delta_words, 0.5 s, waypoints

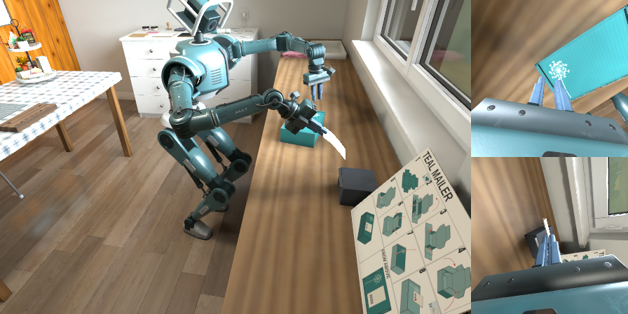R 279 494 879, 82 56 -7, 55 -82 -15, 0. L 360 546 1291, 13 99 -5, -93 10 -35, 20. Base. Camera 694, -2 56 83, 100 4 0

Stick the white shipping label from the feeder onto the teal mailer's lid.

R left 6 down 29 away 200 tipnear 4 cw 6 tipright 12 open 1 L right 0 B500500500
